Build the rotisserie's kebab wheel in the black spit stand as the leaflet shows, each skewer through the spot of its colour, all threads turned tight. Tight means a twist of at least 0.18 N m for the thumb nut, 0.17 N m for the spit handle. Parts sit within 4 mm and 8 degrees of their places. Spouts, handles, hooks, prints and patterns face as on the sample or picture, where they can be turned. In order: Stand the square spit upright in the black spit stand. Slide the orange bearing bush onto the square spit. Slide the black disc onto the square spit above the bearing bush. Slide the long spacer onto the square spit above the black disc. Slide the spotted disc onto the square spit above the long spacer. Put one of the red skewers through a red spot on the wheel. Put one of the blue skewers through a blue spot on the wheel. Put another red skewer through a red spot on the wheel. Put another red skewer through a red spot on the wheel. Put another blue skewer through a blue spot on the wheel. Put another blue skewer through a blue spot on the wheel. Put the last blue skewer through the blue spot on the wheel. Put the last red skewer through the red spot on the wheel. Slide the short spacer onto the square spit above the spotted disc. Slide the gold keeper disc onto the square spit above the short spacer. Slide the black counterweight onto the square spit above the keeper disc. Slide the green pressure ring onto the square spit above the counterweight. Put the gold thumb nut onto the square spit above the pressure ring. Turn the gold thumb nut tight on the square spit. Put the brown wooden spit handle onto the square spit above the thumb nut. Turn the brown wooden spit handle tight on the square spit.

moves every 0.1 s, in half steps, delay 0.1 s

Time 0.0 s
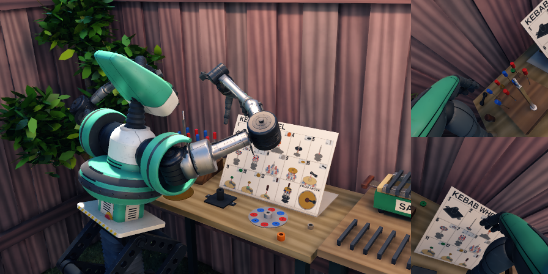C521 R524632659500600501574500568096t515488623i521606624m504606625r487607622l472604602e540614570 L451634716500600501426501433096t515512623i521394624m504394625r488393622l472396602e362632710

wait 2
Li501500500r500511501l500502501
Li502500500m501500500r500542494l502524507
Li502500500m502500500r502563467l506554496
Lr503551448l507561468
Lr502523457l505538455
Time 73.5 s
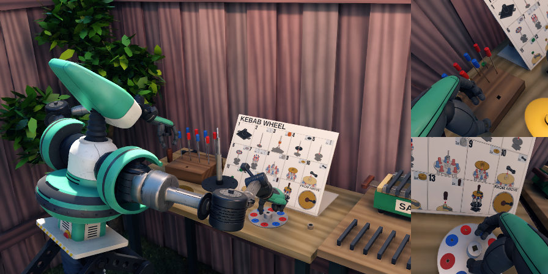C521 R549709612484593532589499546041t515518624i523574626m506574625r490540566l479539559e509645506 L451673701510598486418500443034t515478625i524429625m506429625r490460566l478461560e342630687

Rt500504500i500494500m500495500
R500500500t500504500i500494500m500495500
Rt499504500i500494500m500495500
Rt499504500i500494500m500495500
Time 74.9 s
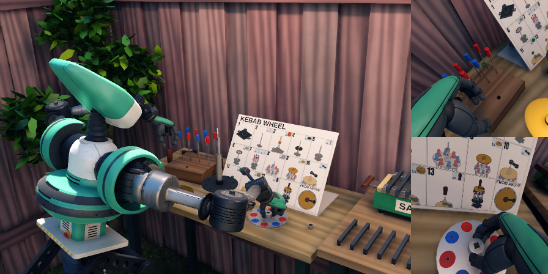C521 R549711612484593533589499546024t515527624i525566626m506565625r490540561l479540555e509645506 L452673702510598486418500443034t515478625i524429625m506429625r490460566l478461560e342630687

hold
hold
R498496499r500501498l500501498
R497476501
R496448505500502500500
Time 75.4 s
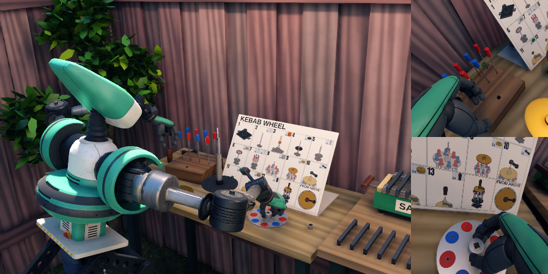C521 R549710612484593532589499546024t515527624i524566626m506565625r490541558l479540552e509645506 L452673702510598486418500443034t515478625i524429625m506429625r490460566l478461560e342630687

R489416513501506498500t502518494r500501499l500501499
R476398518500508500500t503521494i497487496m500491497
R470392523500510500500t503523492i497485495m500490496r499502499
R471392525500510500500t504524492l500501500
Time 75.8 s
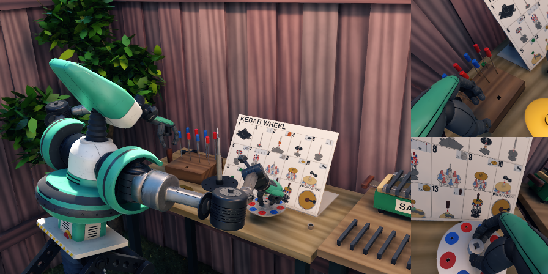C521 R545694615485593533591499542024t514526624i524565626m506565625r490542556l478541551e509642506 L452673702510598486418500443034t515478625i524429625m506429625r490460566l478461560e342630687

R471394525500510500500e510474519
R469394524500510500500m500490496e511470526
R469392524500510500500e513474528
R469394524500510500500e513472533
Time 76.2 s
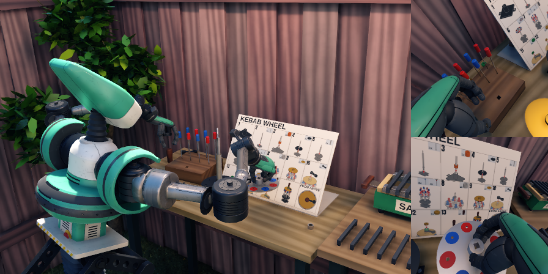C521 R539672620488593534594499535024t515527624i524565626m506565625r490543556l478542551e511636511 L452673702510598486418500443034t515478625i524429625m506429625r490460566l478461560e342630687

R470394523500510500500
R470392523500510500500
R469394524500510500500
R468396526500510500500
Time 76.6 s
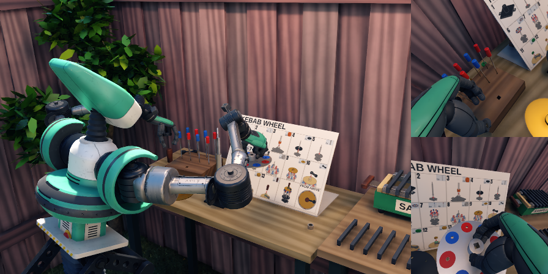C521 R533651624491593535596499528024t515527624i524565626m506565625r490543556l478542551e514630520 L452673702510598486418500443034t515478625i524429625m506429625r490460566l478461560e342630687

R460402532500510500500
R450414541500512500500
R435436552500512500500e500452577
R423458560500512500500e492454583
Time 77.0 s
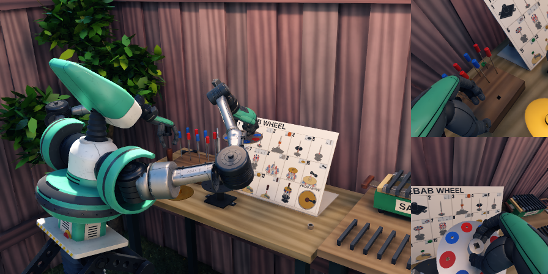C521 R524632632493593535598499520024t515527624i524565626m506565625r490543556l478542551e514621534 L452673701510598486418500443034t515478625i524429625m506429625r490460566l478461560e342630687

R417478564500510500500e489464584
R420494561500510500500e485472584
R439504547502508501500e488484560
R461512528
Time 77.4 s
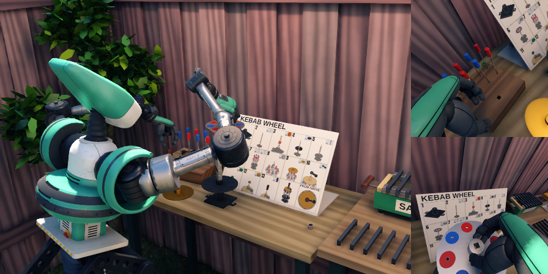C521 R508629645496593536599499513024t515527624i524565626m506565625r490543556l478542551e512614550 L452673702510598486418500443034t515478625i524429625m506429625r490460566l478461560e342630687

R482508512500502500500
hold
hold
hold
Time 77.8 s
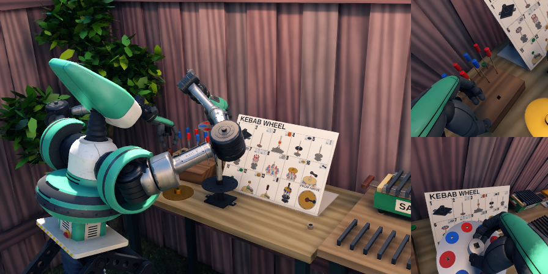C521 R505631648497593536599499511024t515527624i524565626m506565625r490543556l478542551e511614553 L452673702510598486418500443034t515478625i524429625m506429625r490460566l478461560e342630687

hold
hold
R501502498503494499500
R501508498503490497500
R501526498
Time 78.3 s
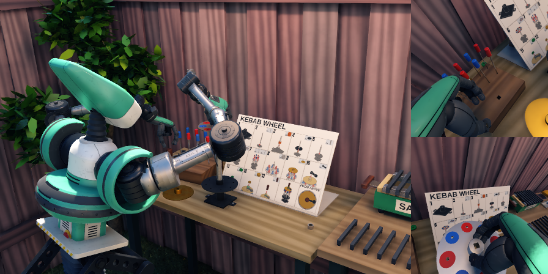C521 R505631648496593537599499514024t515527624i524565626m506565625r490543556l478542551e512615551 L452673702510598486418500443034t515478625i524429625m506429625r490460566l478461560e342630687

R499542497
R498546499
R500538500
R499526497
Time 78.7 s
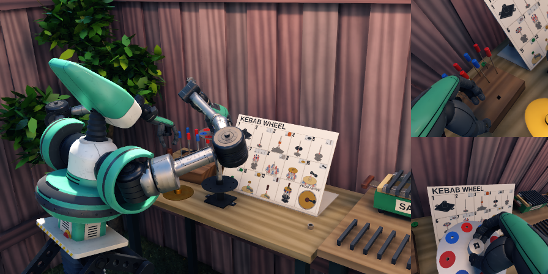C521 R505640648496593537599498516024t515527624i524565626m506565625r490543556l478542551e513619550 L452673702510598486418500443034t515478625i524429625m506429625r490460566l478461560e342630687

R499516497
R498504499
R498500499
hold
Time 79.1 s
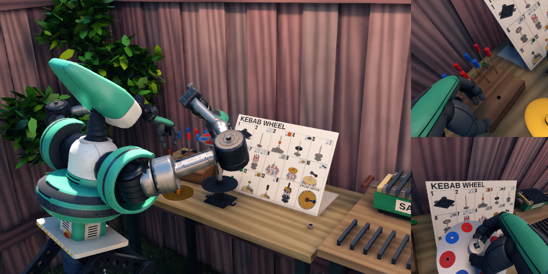C521 R505643648496593537599498516024t515527624i524565626m506565625r490543556l478542551e514621549 L452673702510598486418500443034t515478625i524429625m506429625r490460566l478461560e342630687

hold
hold
Rt502524492
hold
R499494497
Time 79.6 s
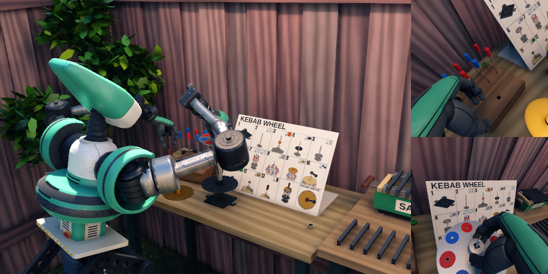C521 R505643648496593537599498516024t514527624i524565626m506565625r490543556l478542551e514621549 L452673702510598486418500443034t515478625i524429625m506429625r490460566l478461560e342630687

hold
hold
hold
R498524499500502500500
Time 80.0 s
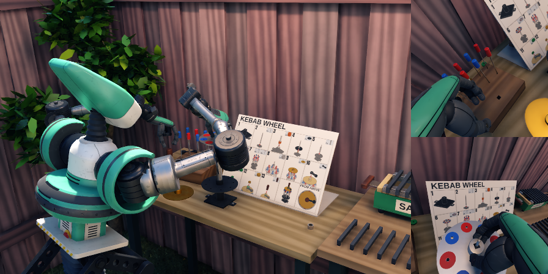C521 R505643647496593537599498516024t514527624i524565626m506565625r490543556l478542551e514620549 L452673702510598486418500443034t515478625i524429625m506429625r490460566l478461560e342630687

R498550499500504500500
R499566497500506500500
R501562498500506500500
R499548497500504500500
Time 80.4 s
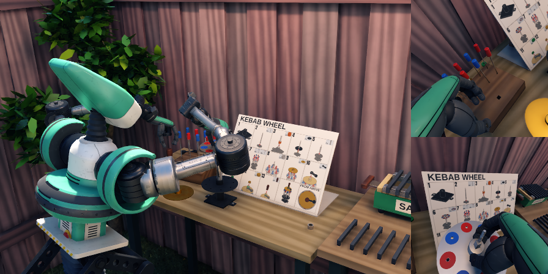C521 R505655647497593537599498512024t514527624i524565626m506565625r490543556l478542551e515625549 L452673702510598486418500443034t515478625i524429625m506429625r490460566l478461560e342630687

R498528499
hold
hold
hold
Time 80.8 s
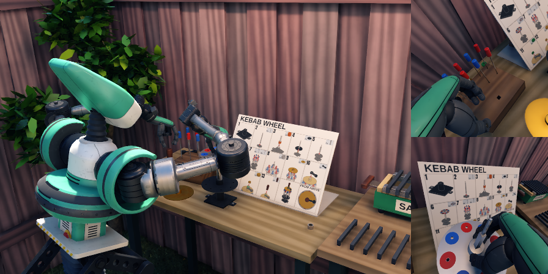C521 R505659648498593537599498511024t514527624i524565626m506565625r490543556l478542551e515627549 L452673702510598486418500443034t515478625i524429625m506429625r490460566l478461560e342630687

hold
Rt502513497i499492498m500495498 L525490501504502501500t500496500i499501500m500501500
Rt499500500i500499500m500499500 L552480503506504502500t500492498i499503499m500503499r500500499l501499499
Rt500499500i500501500m500501500 L581472506509508505500t500497500i500501500m500501500r501500500l501500500
Rt500499500i500502500m500502500 L598468508510508506500t500501500i500501500m500501500
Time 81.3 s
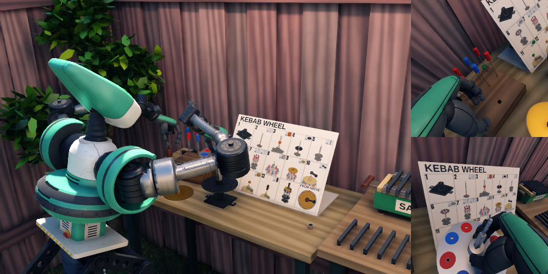C521 R505659648498593537599498511026t514525624i524566626m506565625r490543556l478542551e515627549 L458671702508599488417500445027t515473624i523431625m506431625r490460566l479461559e352626690

Rt500499500i500502500m500502500 L606464509511510504500r500500501
R500496496t500498500i500502500m500503500 L604464508511510504500e611468500
R502488477t501492500i499508500m500508500r500499504l501498502 L603468510511510504500e609470491
R509480454t501493500i500508499m500508500l500499503 L600474509511508504500
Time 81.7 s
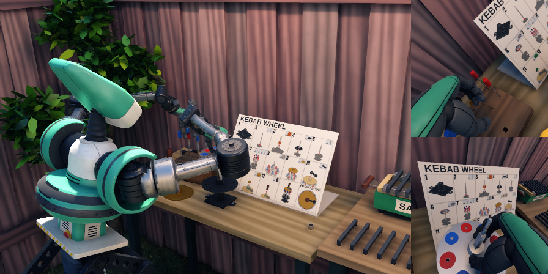C521 R505659647498593537599498511031t514523624i524569626m506569625r490543556l478542551e515627548 L480664705503600495413500451029t515475624i523431625m506431625r490460566l479461560e375620690

R529480436497496501500i500506499r501497504l501498505 L573496505509506504500
R550486425494492500500m501503500r500499505l500499503 L544512502508504501500
R568494419492490499500r500499505 L518514503
R575498417490488498500r500500504l500500502
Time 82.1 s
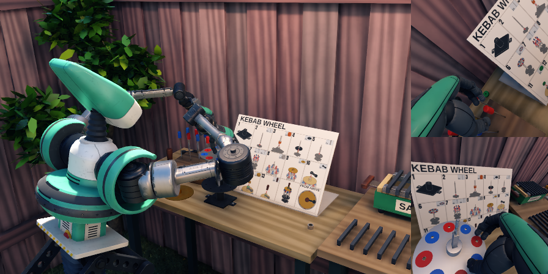C521 R512655633497594535599498515045t515517624i524576625m506576625r490540562l478540556e516628531 L493663706500600501411501455029t515475624i523431625m506431625r490460566l479461560e387620688

R580498415490488498500e482512397
R580498415492488499500r500500502e475506404
R583498414492488499500r500500501l500500502
R583500414490488498500
